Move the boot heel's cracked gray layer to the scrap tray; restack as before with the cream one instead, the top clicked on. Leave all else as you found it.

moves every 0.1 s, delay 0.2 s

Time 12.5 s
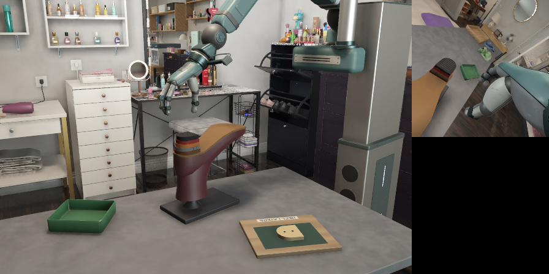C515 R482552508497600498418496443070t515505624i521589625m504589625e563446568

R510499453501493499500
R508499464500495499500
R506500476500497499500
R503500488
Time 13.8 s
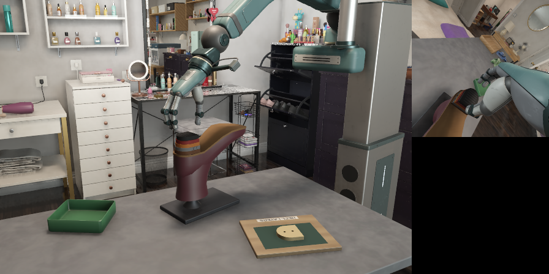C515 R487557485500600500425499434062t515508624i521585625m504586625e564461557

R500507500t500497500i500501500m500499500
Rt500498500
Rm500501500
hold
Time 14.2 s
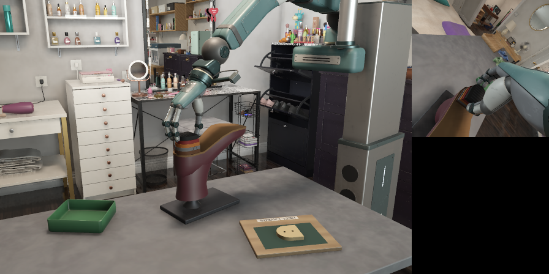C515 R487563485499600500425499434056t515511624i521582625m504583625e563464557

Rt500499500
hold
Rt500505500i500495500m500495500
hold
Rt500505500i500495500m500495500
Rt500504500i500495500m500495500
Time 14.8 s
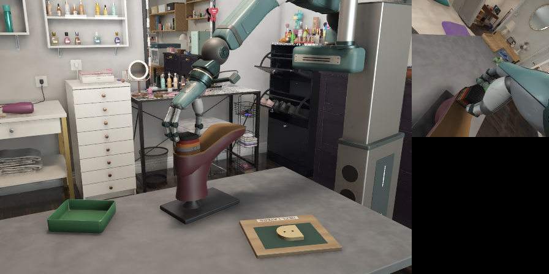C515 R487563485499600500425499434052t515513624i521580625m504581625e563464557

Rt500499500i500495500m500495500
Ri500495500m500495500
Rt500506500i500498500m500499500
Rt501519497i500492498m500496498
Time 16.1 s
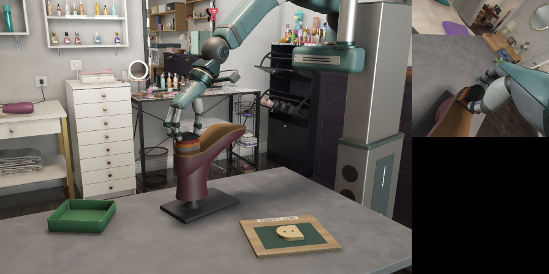C515 R487561485499600499425499434043t515517624i521574625m504576625e564462557

R500495500
R500495501
R501497501
hold
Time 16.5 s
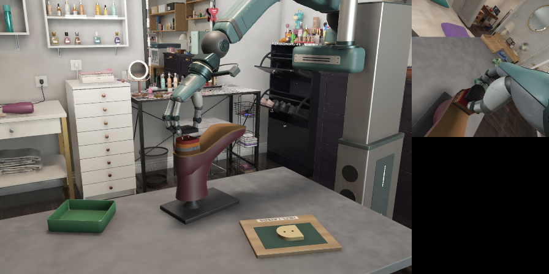C515 R487557485499600499425499434043t515517624i521574625m504576625e564460557

hold
hold
R507496503t501526494i499484496m501491498
R515492506500499500500t501522495i499487497m501492498
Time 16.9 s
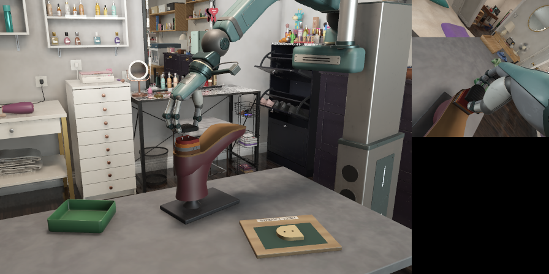C515 R487557485499600499425499434043t515517624i521574625m504576625e564460557

R528491511500498500500t501520496i499488497m501493498
R539493515500498500500t501518497i500489498
R548494518500497500500t500516497i500490498m501494498
R551494520500497500500t500515498i500491499m500494499
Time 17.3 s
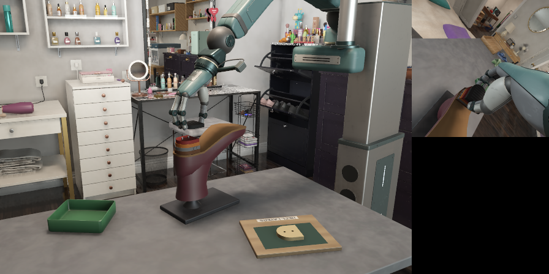C515 R495555488499600499426499433044t515516624i521575625m504576625e568448559

R553495520501496499500
R554495520501496499500t501514498i499492499m500495499
R554495520501496499500
R554495520500496499500
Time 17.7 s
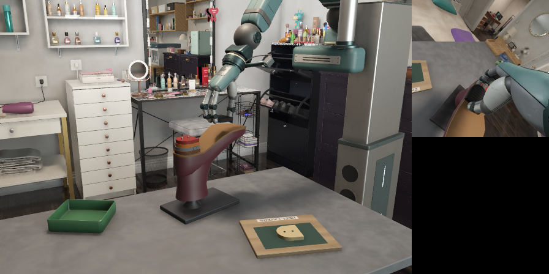C515 R518552498499600499430498429044t515516624i521575626m504576626e577433562

R553497520500495500500
R553500520501494500500
R552507520501494499500
R550515520501495499500
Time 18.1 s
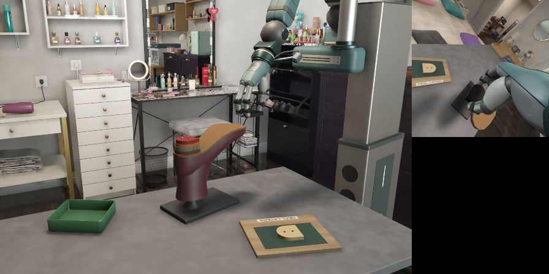C515 R540551506498600499435498424045t515516624i521575626m504576625e586423566

R544527518500496499500
R531528513500497499500
R516518506
hold
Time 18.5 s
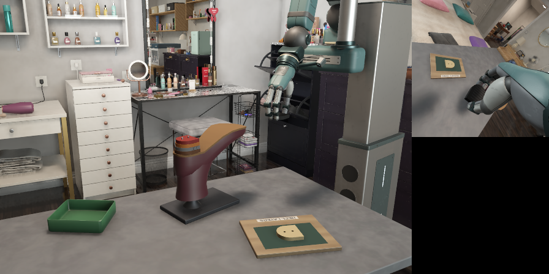C515 R556559514499600499439499421045t515516624i521575626m504576625e589424563

Rt500513498
hold
R500501500
R502507504
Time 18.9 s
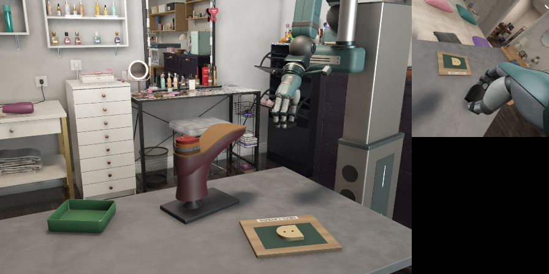C515 R558561514500600499440499420045t515516624i521575626m504576625e589425562

R504515508
R505528511
R505539511
R504549508
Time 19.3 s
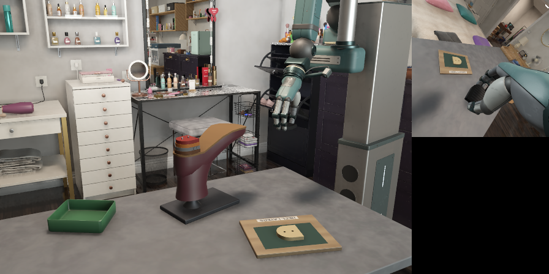C515 R559565516500600499440499420045t515516624i521575626m504576625e586429559

R503554505500500500500
R501556503
R500555502
R500553501
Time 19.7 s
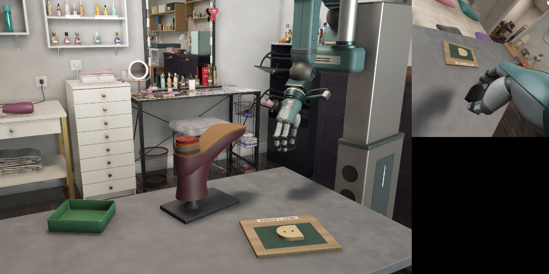C515 R561589519500600500440499420045t515516624i521575626m504576625e579449549

R501549500
R501539500
R500528500
R500519501
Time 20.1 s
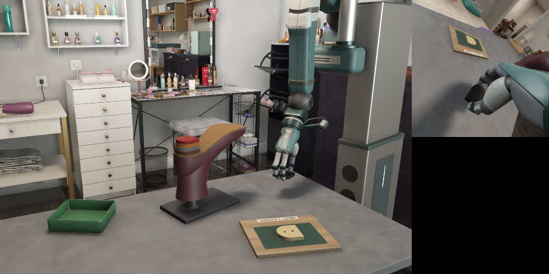C515 R561608519500600500440499420045t515516624i521575626m504576625e575468544

R500514501
R500507500
hold
hold
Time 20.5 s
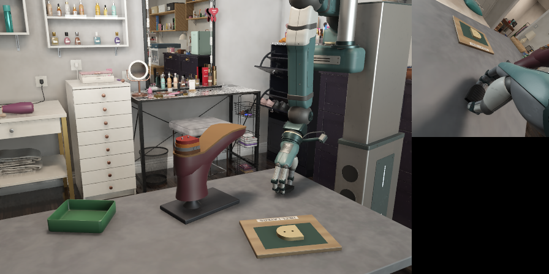C515 R561615520499600499439499420045t515515624i521574626m504576625e574474544

Rt501507499i500496499m500497499
R500501500t501500500i501500500m500499500
R500500500t500498500i500502500m500502500
R500498501t500496500i500504500m500504500
R500491501t500490500i499513500m500511500
R500481500t500488500i500515500m500513500
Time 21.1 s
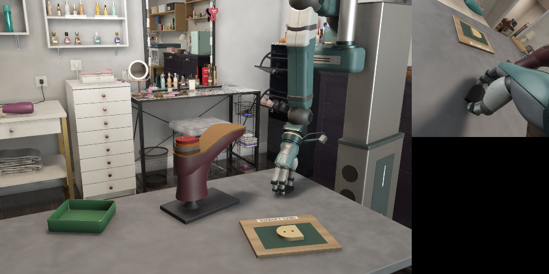C515 R561615519500600499439499420048t515513624i521576625m504577625e574474544

R500467501t501493500i500510500m500509500
R499456501
R499448501500501500500
R499445501t500501500
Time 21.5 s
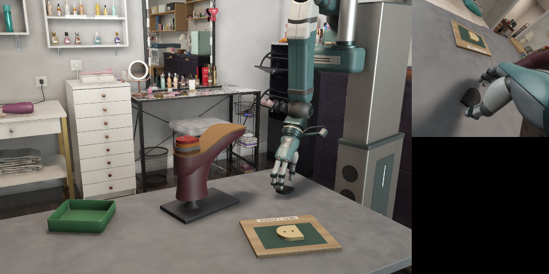C515 R561605520499600499439499420071t515503624i521590626m504589625e576462546

R498443501
R496443500
R492444498500501500500
R487445495500502500500
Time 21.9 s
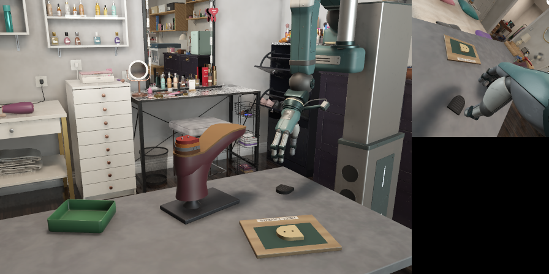C515 R560582520499600499439499421070t515504624i521590626m504589625e581439554

R480448492500503499500
R472453488500504500500
R463462483500504500500
R456472480501504500500
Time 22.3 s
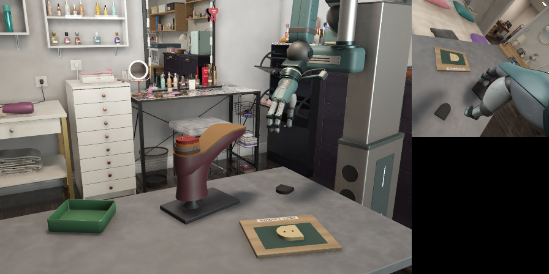C515 R552558517499600499436498424070t515504624i521590626m504590625e587423565

R451485478501504500500
R449494476500504500500
R448501476500504500500
R448504476499504501500
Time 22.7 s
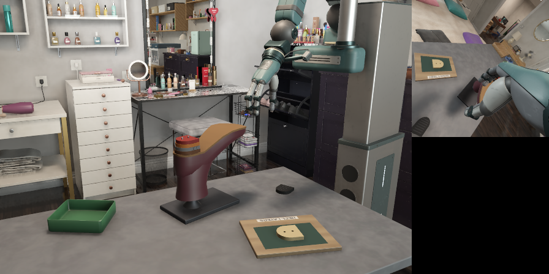C515 R536550509500600500432500427070t515504624i521590626m504590625e584424567

R448505476499504501500
R448505475499503501500
R448506476500503501500
R448506476500503501500
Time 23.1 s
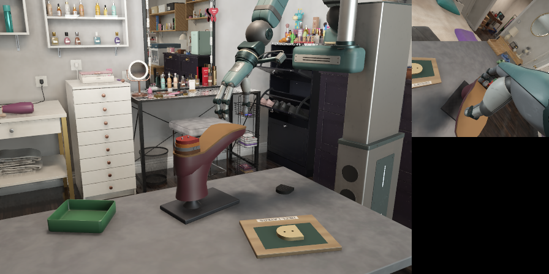C515 R512552497500600500428499431070t515504624i521590626m504590625e575436562

R452506477
R458507480499502501500
R469508486499502501500
R480508491
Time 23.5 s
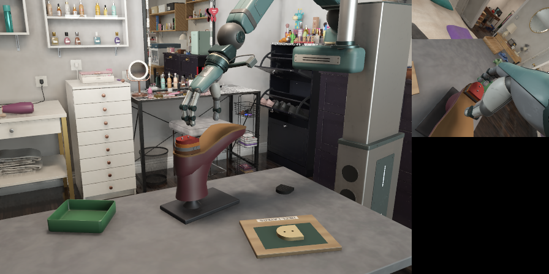C515 R494554488500600500426500433070t515504624i521590626m504590625e566453558

R491505496
hold
R500500500
hold
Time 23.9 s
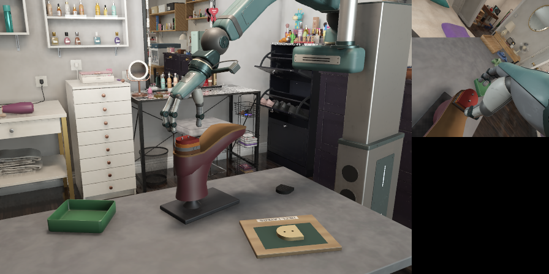C515 R487556485499600500425499434070t515504624i521590626m504590625e564460557

R500502500t500504500i500496500m500496500
R500506500
R500512500i500496500
R501518501t500505500
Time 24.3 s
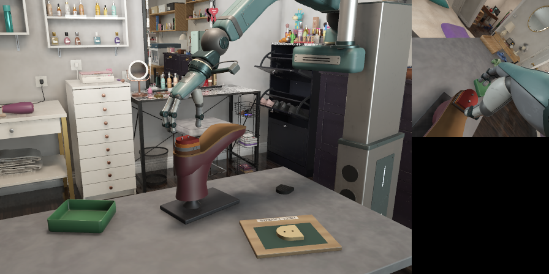C515 R487557485499600499425499434067t515506624i521588626m504588625e564460557

R500521500t500501500i500501500
R500519500i500499500
R500514500
R501507501i500499500
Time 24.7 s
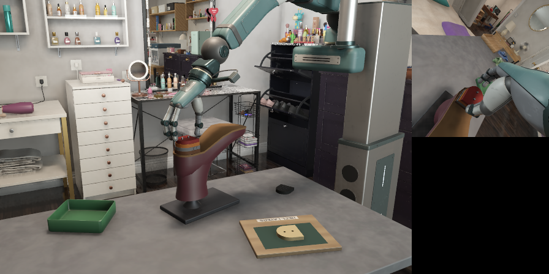C515 R487564485499600499425499434061t515510624i521586626m504586625e563466556

hold
hold
hold
Rt500505500i500496500m500495500
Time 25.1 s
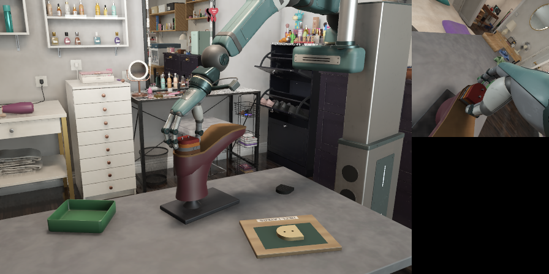C515 R487567485499600499425499434061t515509624i521585626m504586625e563467556

hold
Rt500505500i500496500m500495500
Rt500504500i500495500m500495500
Rt500504500i500495500m500495500
Rt500499500i500495500m500498500
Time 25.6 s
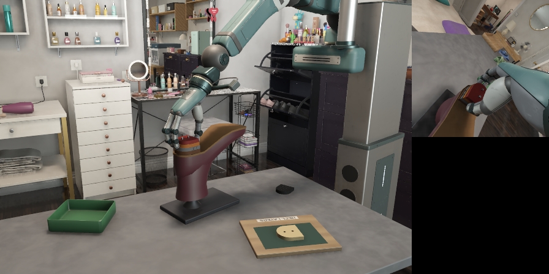C515 R487567485499600499425499434052t515513624i521581626m504581626e563467556

Rt500502500i500499500
R500500500t500507499i500497499m500498499
Rt500513499i500495499m500497499
Rt500513499i500493499m500496499
R500498500t501513498i500493499m500495499
R500493500i500492499
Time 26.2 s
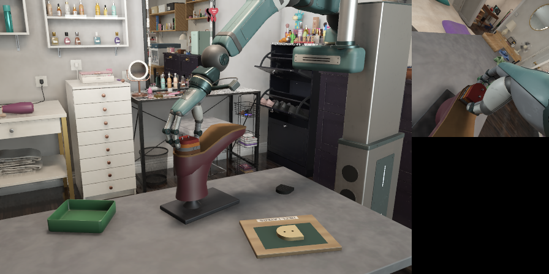C515 R487567485499600499425499434048t515514624i521577625m504578625e563467556

R500487500
R500482500m501495499
R502481500
R510480502
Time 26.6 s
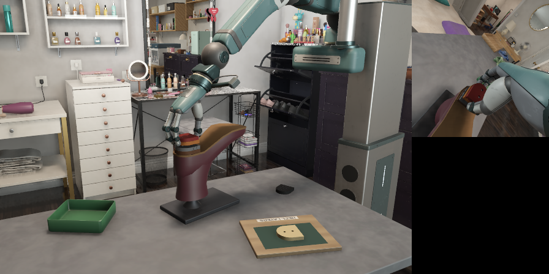C515 R487564485499600499425499434048t516515624i521577625m504578625e563464557

R521481504500498500500
R536484506500497500500
R548489508500496499500
R554492509501495499500
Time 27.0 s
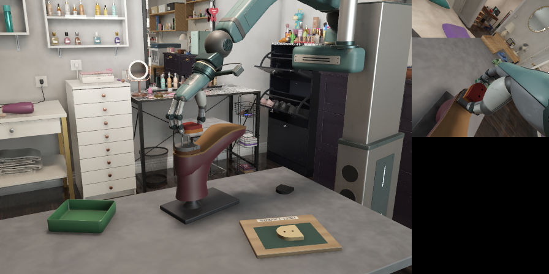C515 R492556486499600499426498433048t516515624i521577625m504578625e567452558

R556493509501494500500
R556495509500494500500
R556498509500494499500
R555505508501494499500
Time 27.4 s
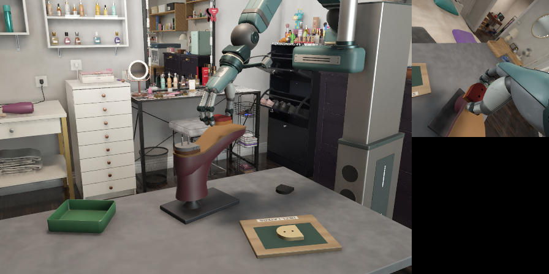C515 R514553490498600499431498428048t516515624i522577625m504578625e577437559

R554513507501494499500
R548525506500494499500
R541536505500495500500
R530546503500496500500
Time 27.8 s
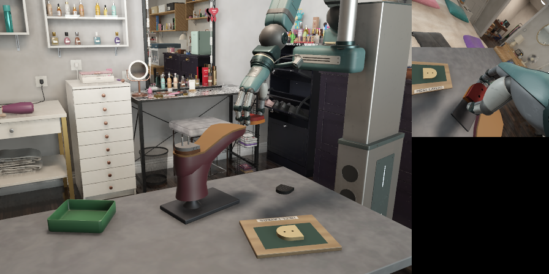C515 R538557494499600499438498422048t516515624i522577625m504578625e584432558

R521551501501497499500
R512554500501498499500
R506554499500499500500
R503555498
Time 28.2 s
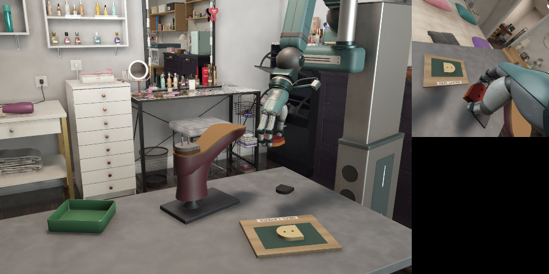C515 R547575495500600500442500419048t516515624i522577625m504578625e582444550

R501555498
R501553499
R501548500
R501538500
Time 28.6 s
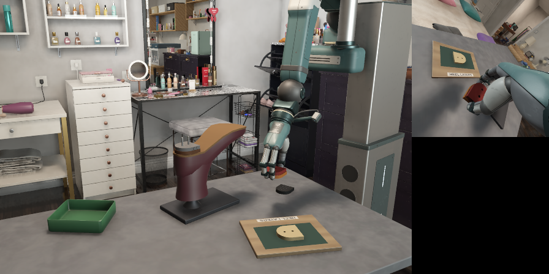C515 R548598494500600500442500418048t516515624i522577625m504578625e578464543

R500528500
R500519500
R500513500
R500507500
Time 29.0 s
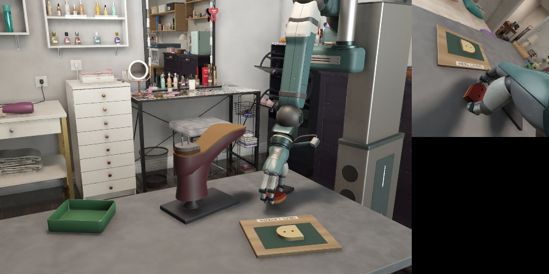C515 R548613494500600499442499418048t516515624i522577625m504578625e577477541

hold
hold
Rt500506500i500497500m500498500
R500500500t500501500i500501500m500500501
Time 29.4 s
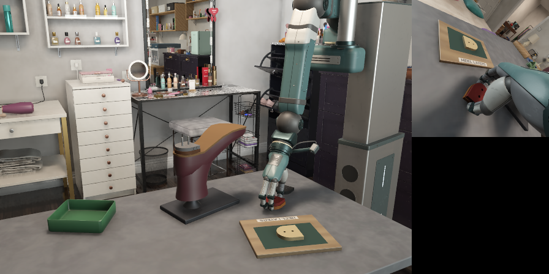C515 R548615494500600499442499418048t516514624i521577625m504578625e577478541

R500499500t500498500i500502500m500502500
R501498501t500496500i500504500m500504500
R500491500t500490500i500511500m500511500
R500482500m500510500
R500470500t500494500
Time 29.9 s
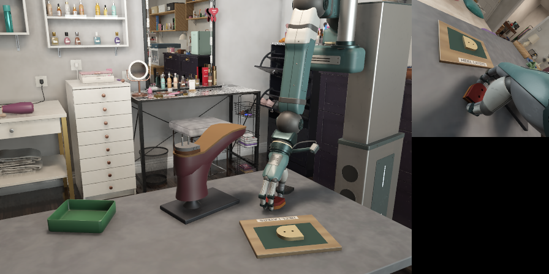C515 R548614494500600499442499418058t516510624i522582625m504583626e577477541

R500461502t500499500
R499452501
R499448501
R499446501
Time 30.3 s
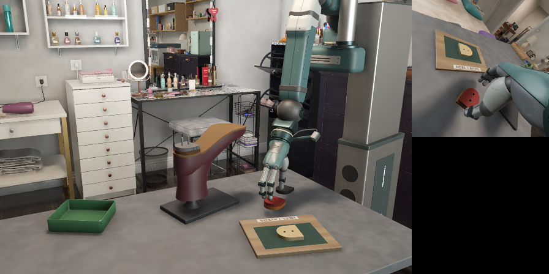C515 R548598494499600499442499418070t516504624i522589625m504590625e578463544

R497446501
R494446500500501500500
R490447500500502500500
R483449499500503500500
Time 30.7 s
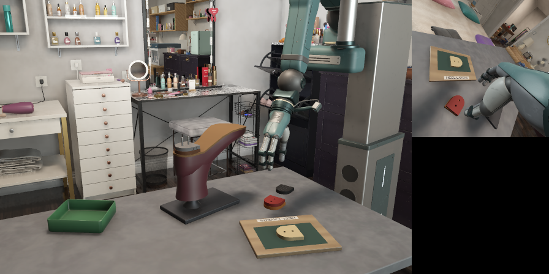C515 R546576495499600499442498419070t516504624i522589625m504590625e582444550

R476452497501503500500
R468459496501504500500
R460467494500505500500
R453479493500506500500
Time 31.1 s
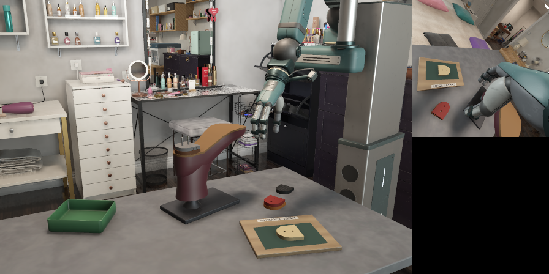C515 R539558494499600499439499421070t516504624i522589625m504590625e584432558

R448489492500506500500
R446498492500506500500
R446503492500506500500
R447506492500506500500
